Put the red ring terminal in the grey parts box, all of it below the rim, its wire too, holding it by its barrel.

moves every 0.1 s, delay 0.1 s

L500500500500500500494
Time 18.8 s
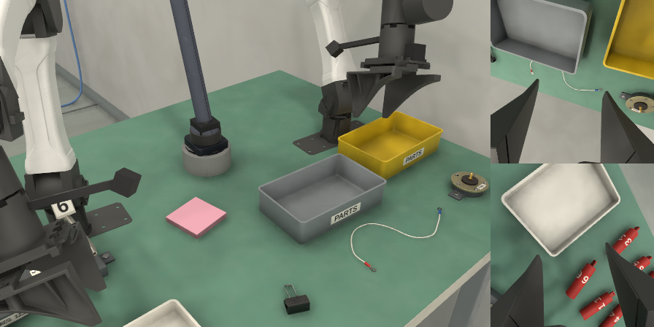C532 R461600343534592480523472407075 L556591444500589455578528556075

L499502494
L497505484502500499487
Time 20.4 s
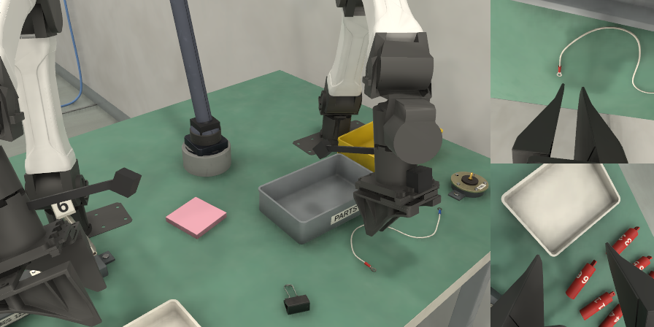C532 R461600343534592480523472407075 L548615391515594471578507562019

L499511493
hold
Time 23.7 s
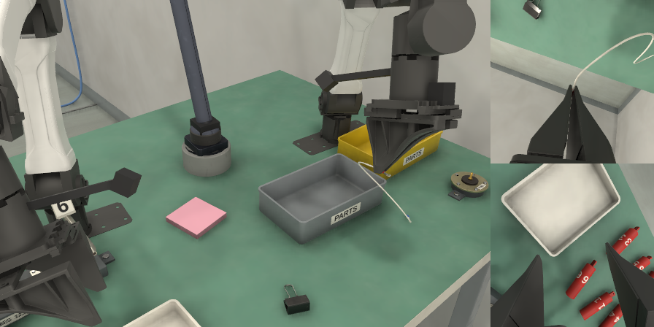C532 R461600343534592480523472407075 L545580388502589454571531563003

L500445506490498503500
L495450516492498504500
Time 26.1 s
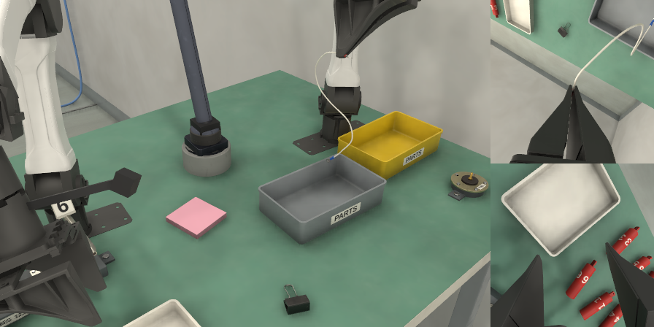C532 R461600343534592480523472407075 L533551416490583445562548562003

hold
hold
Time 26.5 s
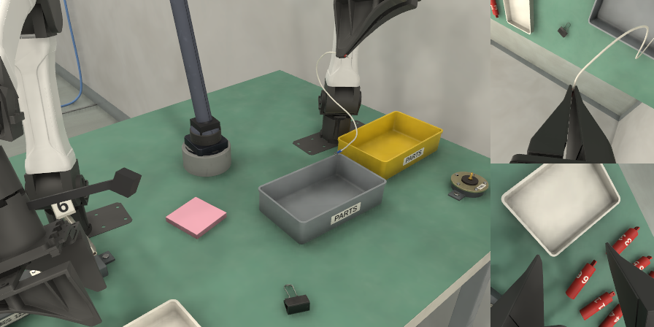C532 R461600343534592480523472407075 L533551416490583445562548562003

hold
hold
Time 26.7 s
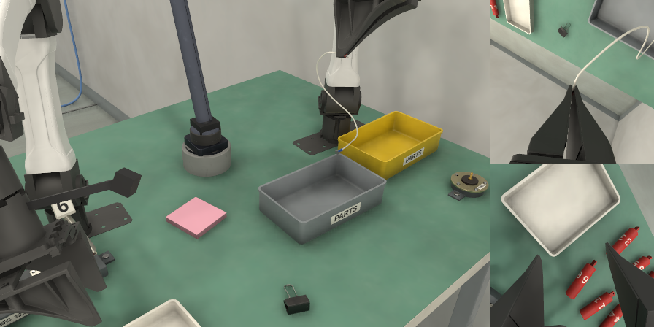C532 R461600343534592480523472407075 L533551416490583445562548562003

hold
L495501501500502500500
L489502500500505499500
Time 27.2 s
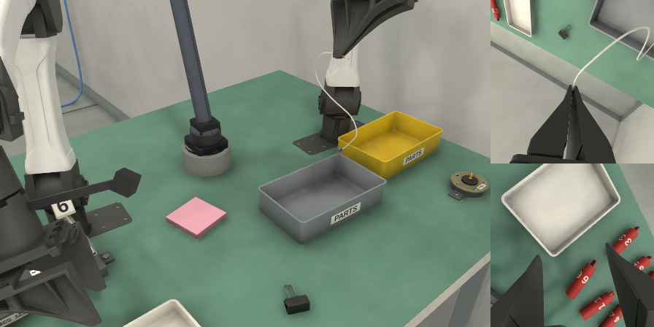C532 R461600343534592480523472407075 L531551416489583445564548560003

L483526498500507499500
L490537499500504499500
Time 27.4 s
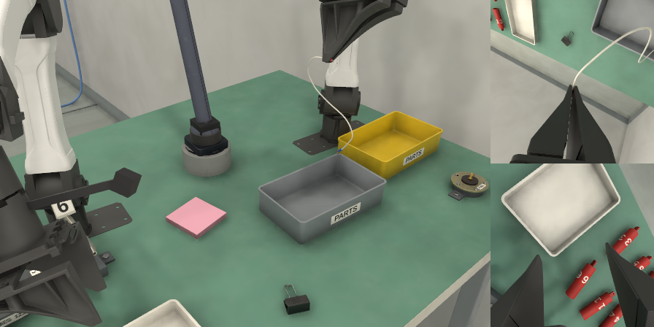C532 R461600343534592480523472407075 L527554415486583446568548556003

L496542500501503497500
L497542498501503495500
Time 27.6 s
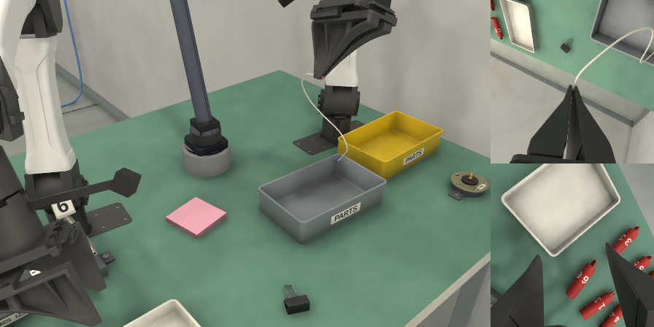C532 R461600343534592480522472407075 L525561415485583447570547554003

L495542494502505490500
L493544491505507485500
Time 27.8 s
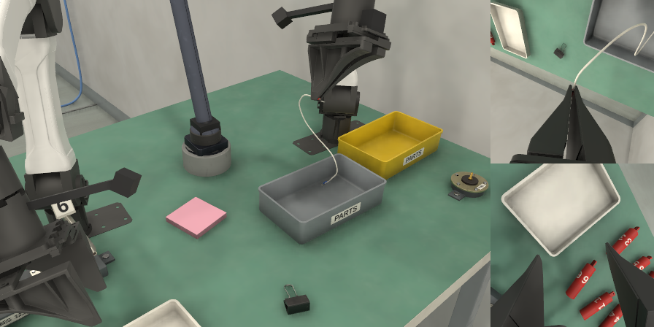C532 R461600343534592480523472407075 L524569414487584448572544553003

L492544489506508482500
L493545490507509482500
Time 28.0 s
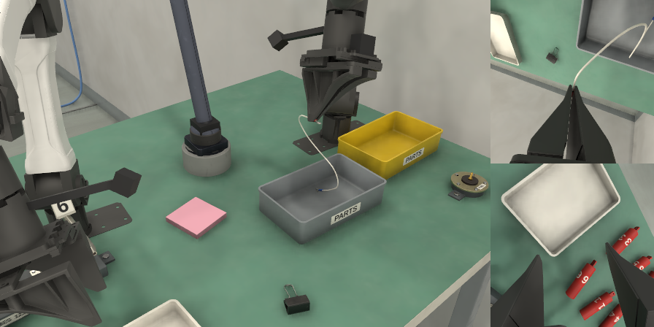C532 R461600343534592480523472407075 L523578413493587451578535551003

L495544494506509483500
L497544496506510485500
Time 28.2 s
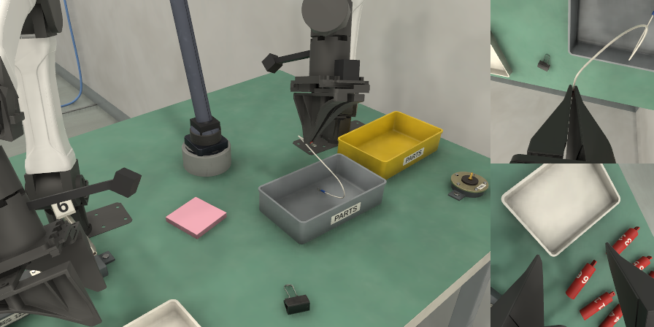C532 R461600343534592480523472407075 L521586410501589455585523548003

L500543499505510486500
L502544500505510487500
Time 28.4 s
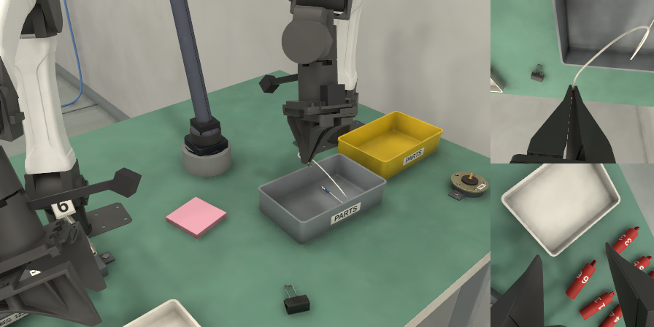C532 R461600343534592480523472407075 L521595409507591458590512543003

L503541501504508489500
L504538501503507492500
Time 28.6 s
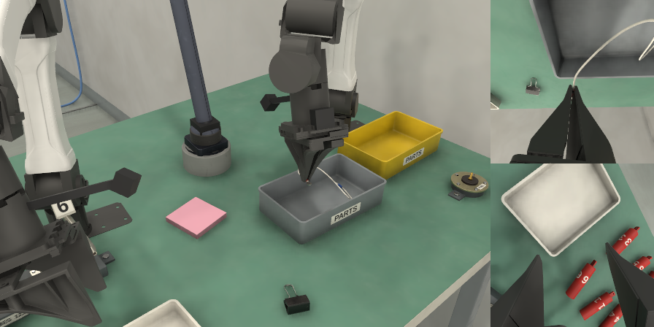C532 R461600343534592480523472407075 L521603409513591461593503537003

L505533500502504495500
L506529501501502496500
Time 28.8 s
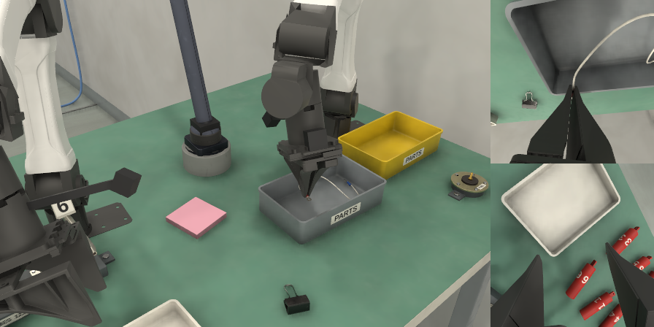C532 R461600343534592480523472407075 L521611409516591462595497532003

L504524501501502498500
L506521501
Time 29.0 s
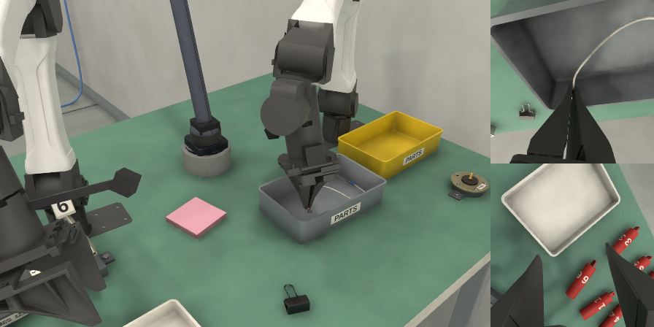C532 R461600343534592480523472407075 L522616409517591462595495531003

L504517500
L504513501
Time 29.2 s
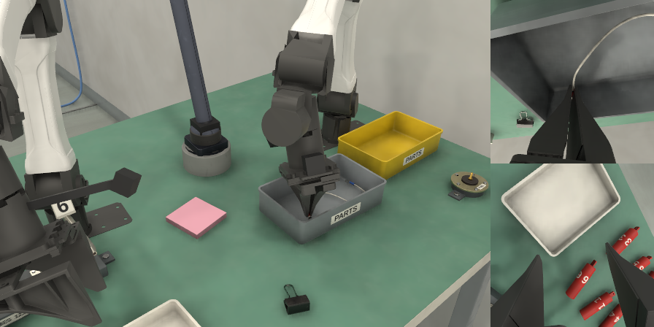C532 R461600343534592480523472407075 L523620409517591462595494530003

L503508501
hold
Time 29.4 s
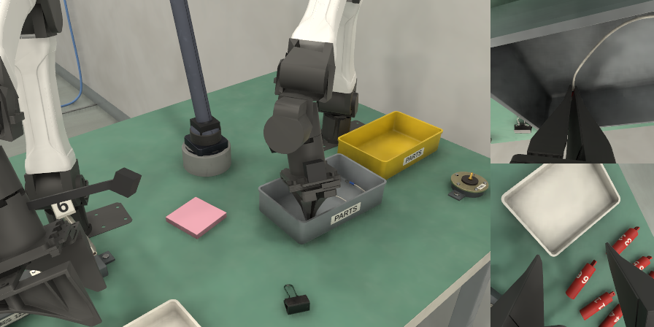C532 R461600343534592480523472407075 L524623409517591462595494530003

hold
hold
L501502500501500500512
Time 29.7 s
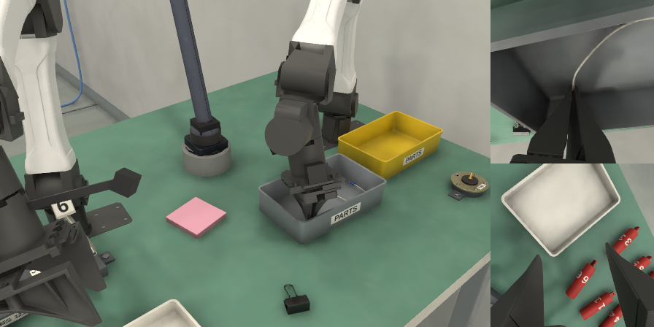C532 R461600343534592480523472407075 L524623409518591462595494530003

hold
hold
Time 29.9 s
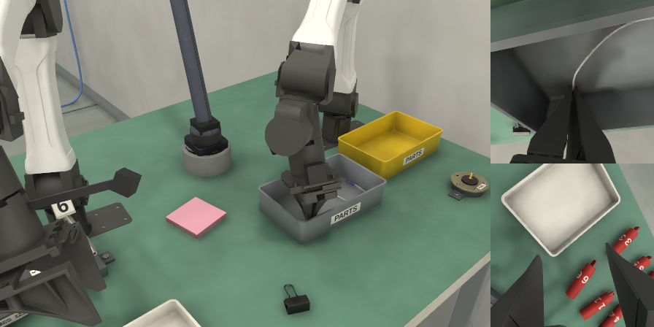C532 R461600343534592480523472407075 L524623409517591462595494530007

L501500500500500499500
L501497500
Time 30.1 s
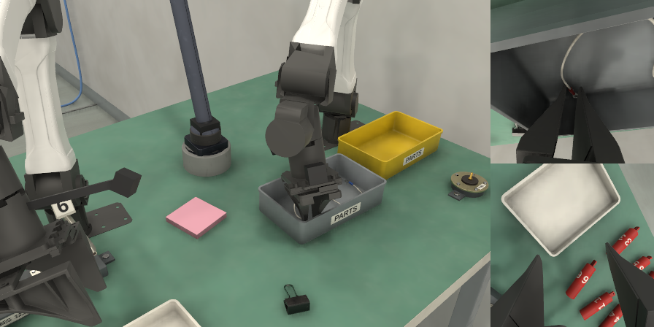C532 R461600343534592480523472407075 L524624409518591463595494530015

L501492500
L501480501500500500509
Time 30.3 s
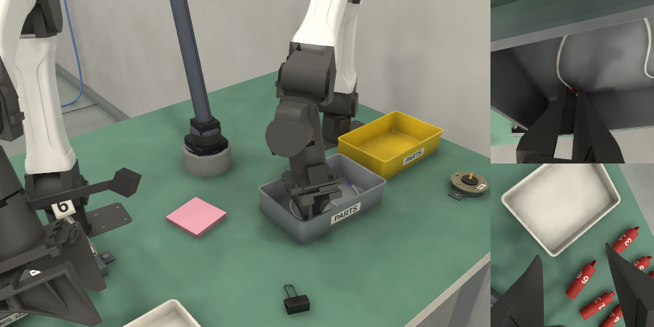C532 R461600343534592480523472407075 L524623409518591463595493530015

L501465501
L501455505499500501513
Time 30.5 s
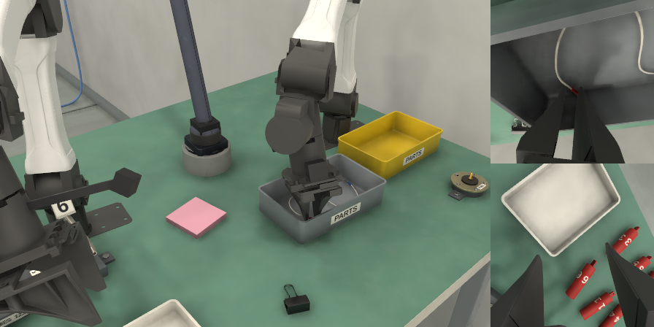C532 R461600343534592480523472407075 L524621410518591463595493530023

L504451511
L505454518500500500509
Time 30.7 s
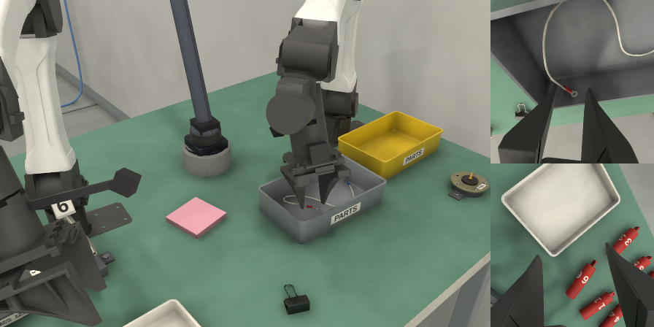C532 R461600343534592480523472407075 L525612410518591463595494530036

L507458520
L506466518500500500505
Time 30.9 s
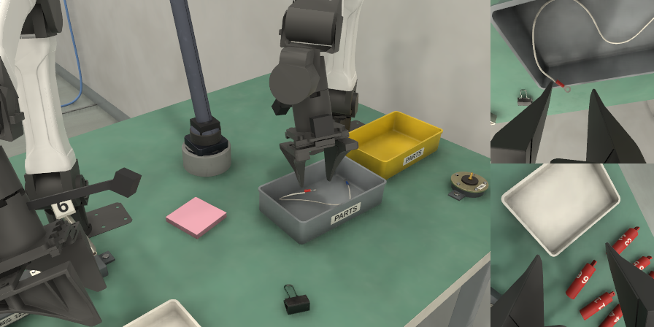C532 R461600343534592480523472407075 L526603413518591463595494530045

L505474514
L503482508
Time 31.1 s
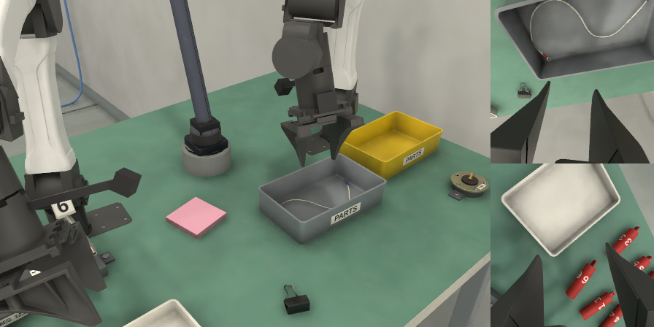C532 R461600343534592480523472407075 L527596417518591463595494530050

hold
L499496501
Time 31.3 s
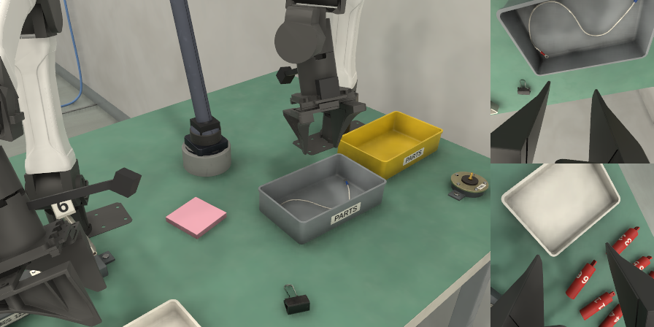C532 R461600343534592480523472407075 L528592419518591463595493530050

hold
hold
